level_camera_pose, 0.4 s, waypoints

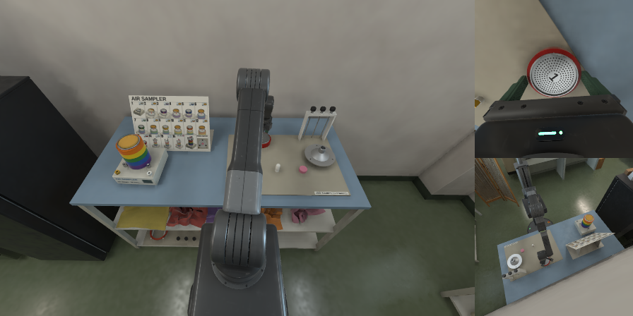R 142 764 820, 0 100 0, 57 0 82, 110. Base. Head 1 49. Camera 1571, 0 76 65, 100 0 0
R535691455500600500557500582110 B500500500 E500500

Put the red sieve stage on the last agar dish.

R535691455500600500557500582088 E499500
